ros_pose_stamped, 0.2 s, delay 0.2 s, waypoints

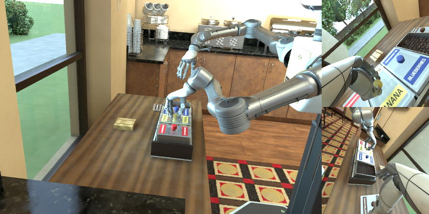R 581 -403 239, 0 0 -100, 49 87 0, 104, tips 8 -13 131, 24 113 135, 7 115 134, -11 115 130. L 626 -3 143, -1 2 -100, -96 26 1, 17, tips 15 -31 135, 26 -65 136, 6 -64 135, -11 -58 132. Base. Camera 590 1233 660, 8 -93 -37, -99 -11 7
right_pose: {position: {x: 0.5807, y: -0.4032, z: 0.2386}, orientation: {x: -0.255, y: -0.967, z: -0.002, w: 0.000}}
right_gripper: {position: 0.1037}
right_thumb: {thumb_x: 0.0085, thumb_y: -0.0125, thumb_z: 0.1315}
right_index: {index_x: 0.0244, index_y: 0.1133, index_z: 0.1345}
right_middle: {middle_x: 0.0066, middle_y: 0.1153, middle_z: 0.1341}
right_ring: {ring_x: -0.0109, ring_y: 0.1154, ring_z: 0.1304}
left_pose: {position: {x: 0.6256, y: -0.0033, z: 0.1426}, orientation: {x: -0.607, y: 0.795, z: 0.012, w: 0.004}}
left_gripper: {position: 0.0169}
left_thumb: {thumb_x: 0.0153, thumb_y: -0.0312, thumb_z: 0.1346}
left_index: {index_x: 0.0258, index_y: -0.0650, index_z: 0.1362}
left_middle: {middle_x: 0.0062, middle_y: -0.0636, middle_z: 0.1353}
left_ring: {ring_x: -0.0115, ring_y: -0.0576, ring_z: 0.1315}
base: {forward: 0.0000, left: 0.0000, turn_left: 0.000}

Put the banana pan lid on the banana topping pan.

right_pose: {position: {x: 0.5806, y: -0.4024, z: 0.2389}, orientation: {x: -0.255, y: -0.967, z: -0.002, w: 0.000}}
right_thumb: {thumb_x: 0.0088, thumb_y: -0.0127, thumb_z: 0.1320}
right_index: {index_x: 0.0245, index_y: 0.1151, index_z: 0.1335}
right_middle: {middle_x: 0.0066, middle_y: 0.1148, middle_z: 0.1336}
right_ring: {ring_x: -0.0109, ring_y: 0.1155, ring_z: 0.1304}
left_pose: {position: {x: 0.6252, y: -0.0027, z: 0.1389}, orientation: {x: -0.607, y: 0.795, z: -0.005, w: 0.005}}
left_gripper: {position: 0.0022}
left_thumb: {thumb_x: 0.0173, thumb_y: -0.0508, thumb_z: 0.1291}
left_index: {index_x: 0.0233, index_y: -0.0514, index_z: 0.1313}
left_middle: {middle_x: 0.0067, middle_y: -0.0581, middle_z: 0.1334}
left_ring: {ring_x: -0.0115, ring_y: -0.0580, ring_z: 0.1315}
base: {forward: -0.0005, left: -0.0009, turn_left: 0.000}
